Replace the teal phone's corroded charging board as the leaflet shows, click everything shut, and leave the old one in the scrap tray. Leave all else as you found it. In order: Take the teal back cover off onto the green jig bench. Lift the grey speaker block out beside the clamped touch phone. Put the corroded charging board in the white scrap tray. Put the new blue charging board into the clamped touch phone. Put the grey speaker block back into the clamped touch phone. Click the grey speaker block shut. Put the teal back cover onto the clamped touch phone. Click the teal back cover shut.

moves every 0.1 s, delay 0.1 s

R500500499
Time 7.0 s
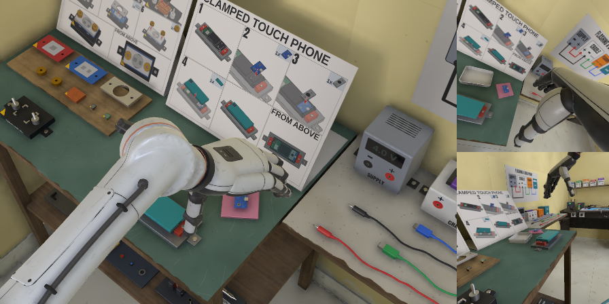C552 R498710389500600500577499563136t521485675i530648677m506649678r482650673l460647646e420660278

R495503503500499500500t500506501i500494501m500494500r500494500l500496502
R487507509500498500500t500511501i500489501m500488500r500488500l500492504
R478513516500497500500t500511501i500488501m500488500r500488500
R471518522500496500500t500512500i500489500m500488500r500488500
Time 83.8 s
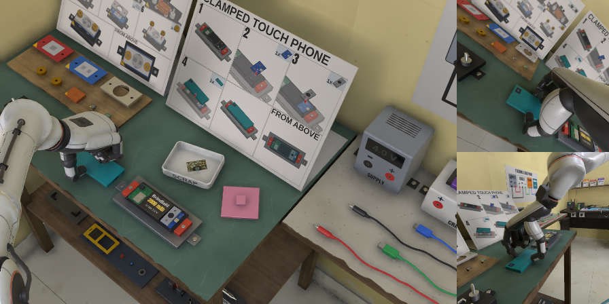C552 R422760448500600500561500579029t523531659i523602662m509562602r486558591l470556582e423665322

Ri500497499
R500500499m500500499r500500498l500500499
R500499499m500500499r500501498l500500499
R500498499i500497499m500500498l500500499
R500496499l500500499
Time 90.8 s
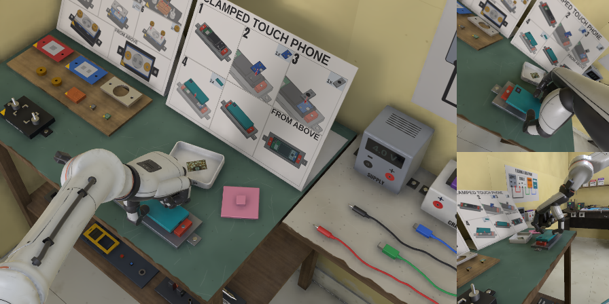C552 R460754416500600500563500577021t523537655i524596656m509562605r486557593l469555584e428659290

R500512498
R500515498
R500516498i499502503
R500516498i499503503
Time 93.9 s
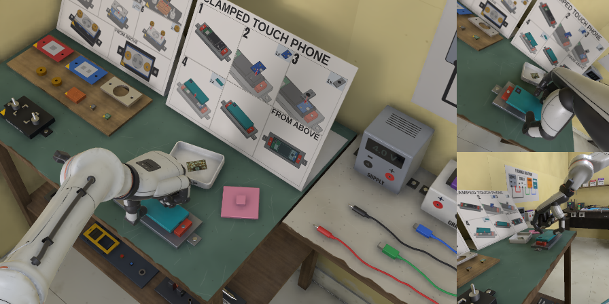C552 R460754416500600500563500578028t523532655i523601656m509562605r486557594l469556585e428659290

Rt500502499i500499499m499500500r500499500l501500500
Rt500501500i500499499r500500499l500500499
Rt501500498r500500501l500500501
Rt500499500i500499500
Rt500502499i500496499m501500497r500500498l501500498
Rt500503500i501495499m501500495r500500496l501501496
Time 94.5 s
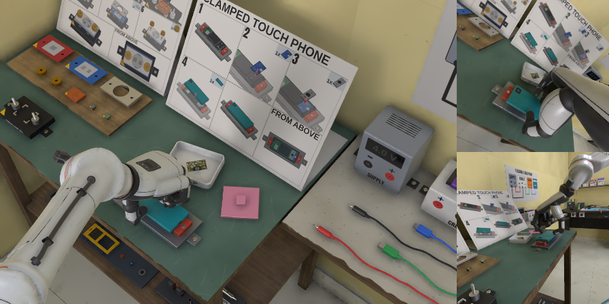C552 R460754416500600500563500578026t523533656i523599656m508562605r486557594l470556584e428659290

Rt500504499r500500496
Rt500499499i499503501m500500504r500500503l500500502
Rt500498499r500500503l500500503
R500498499r500500503
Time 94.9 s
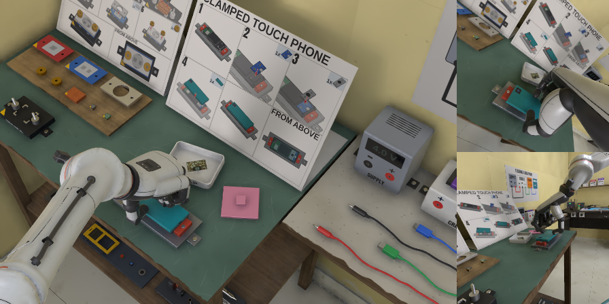C552 R460754416500600500563500578021t523536655i524595656m509562602r486557591l470556582e428659290

Rl500499501
R500497500
hold
R501499499l501500500
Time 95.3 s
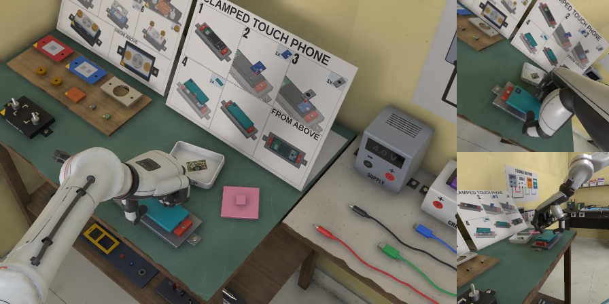C552 R460753416500600500563500578026t523533654i523599657m509562606r486557594l469555584e428659290

hold
hold
R500499499
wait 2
Rt499496505i499505505
Rt498494509i498507508
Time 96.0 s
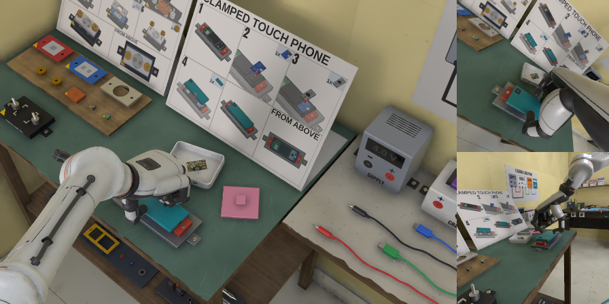C552 R460753416500600500563500578026t523533654i523599657m509562606r486557594l470555584e428659290

Ri498506507
Rt497499503
R500500499t498500501i500500501
R500501499
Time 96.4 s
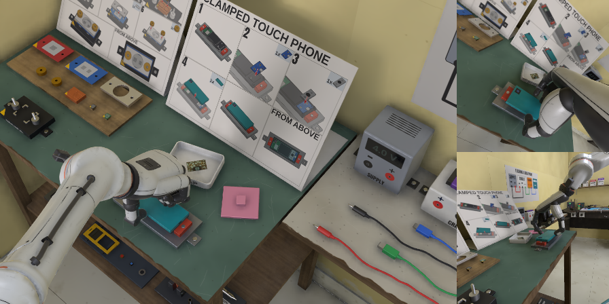C552 R460753416500600500563500578035t521527663i521606665m509562606r486557594l470555584e428659290

R500502499t501499501
R501503499t502499500
R501502499
R500501499
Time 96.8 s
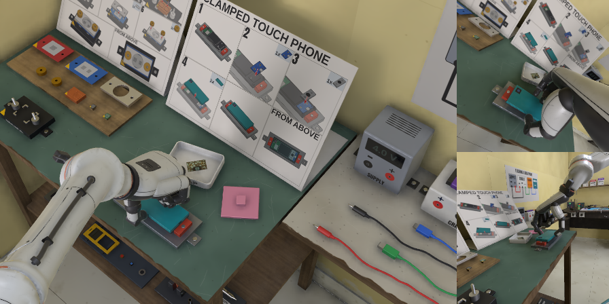C552 R460754416500600500563500577035t521527664i521606665m509562606r486557594l470555584e428659290

R500500499
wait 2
Rt502505491
hold
Rt501504493
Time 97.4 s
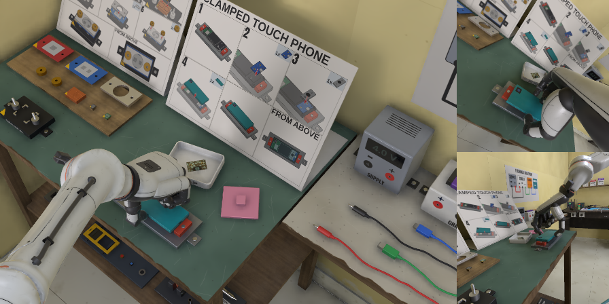C552 R460755416500600500563500577034t522529661i521606665m509562606r486557594l470555584e428659290

Rt499499504i500498500m500500499
Rt499501504i501496499m500500497r500501498l500500498
Rt500503503i501494499m500499495r500500496l501500496
Rt500503500m500500495r500500496l501501496
R500500499m500500495r500500496l501501496
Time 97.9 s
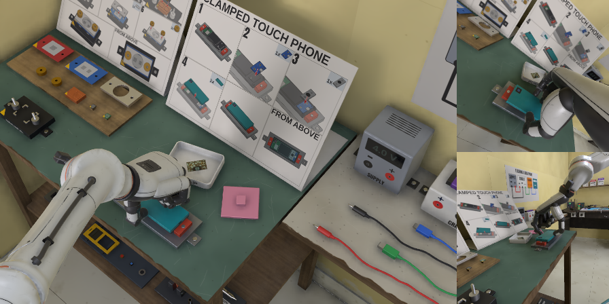C552 R460755416500600500563500578030t522532659i522605665m509562603r486557592l470556582e428659290

Ri500497499m500500495r500500496l501501496
Rm500500496r500501496l500501497
Rm500500496r500501496l500501497
Rm500501497
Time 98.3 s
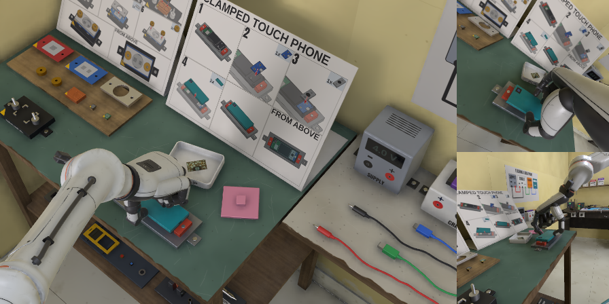C552 R460755416500600500563500577030t522532659i522604665m509562596r486557586l470557577e429659290

Rr499502498
hold
R500499499
hold
R500498499
hold
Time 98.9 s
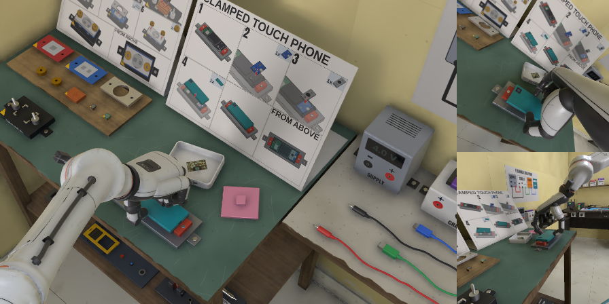C552 R460754416500600500563500577030t522532659i522605665m509563593r486559583l470558576e428659290

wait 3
Rt500501500i500498500
Rt501500500i500500501
Rt499499502i500501502
Rt498499504i500502504
Rt499497506i500502505
Rt498499506i500502506
Rt500492512i500503507m500499505r500499503l500499502
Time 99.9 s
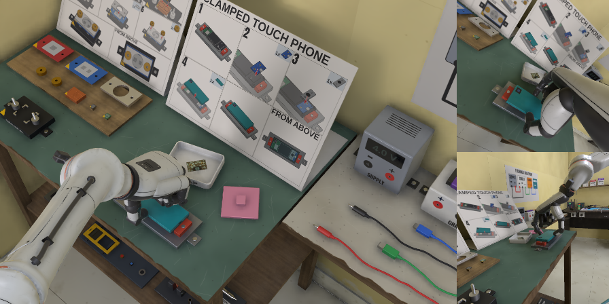C552 R460754416500600500563500578033t521531663i521607669m509563593r486559583l470558576e428659290

Rt499484512i500510506m500499508r500498507l501497504
Rt501482507i500517504m500500508l501497504
Rt498481502i500520502m500500506r500499506l501498504
Rt500486500i500513501m500500504r500500503
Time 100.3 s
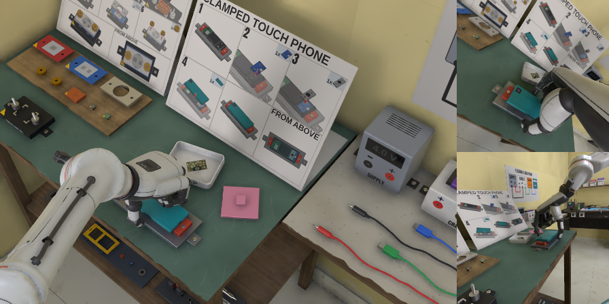C552 R460754416500600500563500578054t520515677i521619678m509562601r486557589l470555579e428659290

Rt502491500i500505500r500500503l501500502
Rt502496500l501501502
Rl500501502
hold
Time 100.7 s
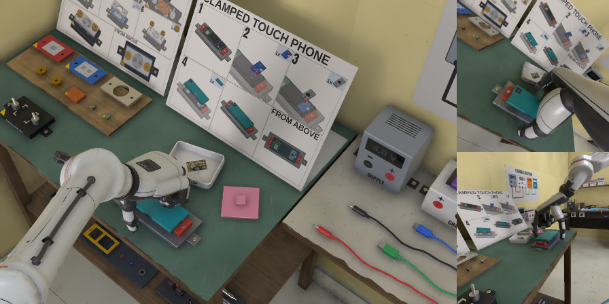C552 R460754416500600500563500578075t521501677i521632678m509562605r486557593l470555583e428659290

Rm500500501l500501501
R501493499
R501482499
R498471497
R494462492
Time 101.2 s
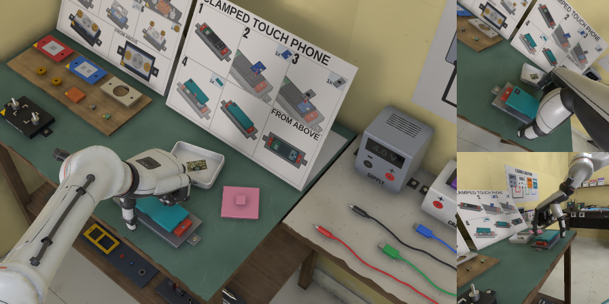C552 R460751416500600500563500577075t521500677i521632678m509562606r486557594l470556584e428659289

R487462484
R479468474
R475476469
R475480469
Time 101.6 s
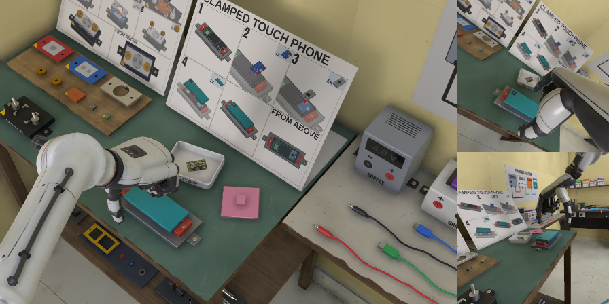C552 R455736410500600501563499577075t521500677i521632678m509562606r486557594l470556584e427660278

R479484474
R485488481
R491492488
R494496493
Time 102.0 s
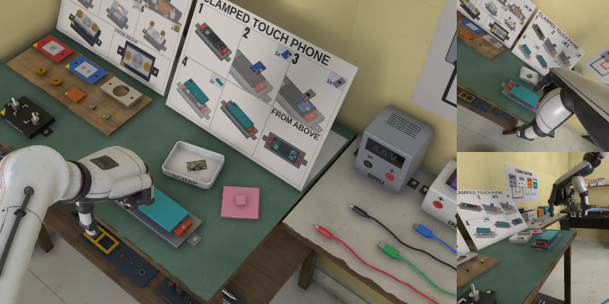C552 R446729399500600502563498577075t521500677i521632678m509562606r486557594l470556584e428662266

R498499497
R500500498
hold
hold
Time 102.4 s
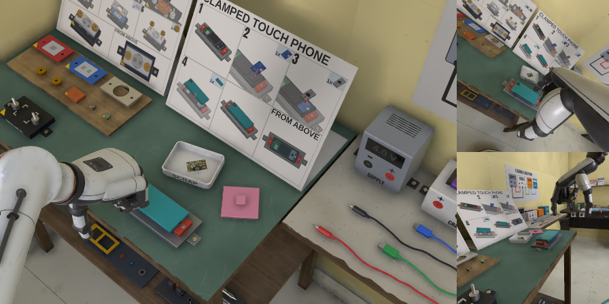C552 R444728397500600501563500577075t521500677i521632678m509562606r486557594l470556584e429663265

hold
hold
hold
hold
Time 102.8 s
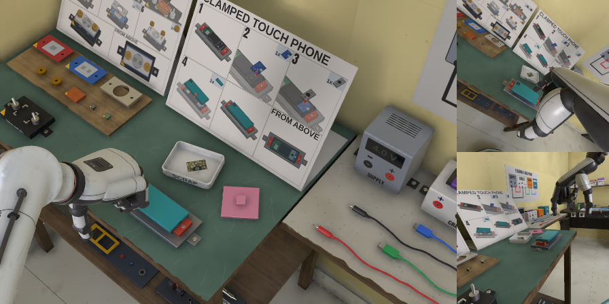C552 R444728397500600500563500577075t521500677i521632678m509562606r486557594l470556584e429663265

hold
hold
hold
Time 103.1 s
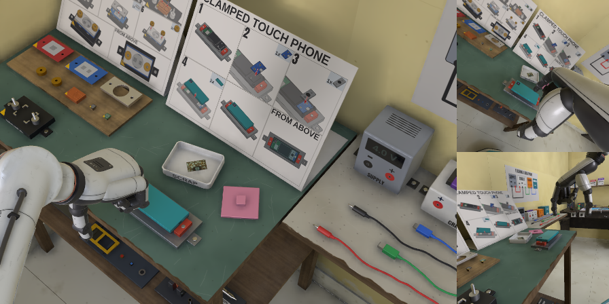C552 R444728397500600500563500577075t521500677i521632678m509562606r486557594l470556584e429663265

hold
hold
hold
hold
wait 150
done
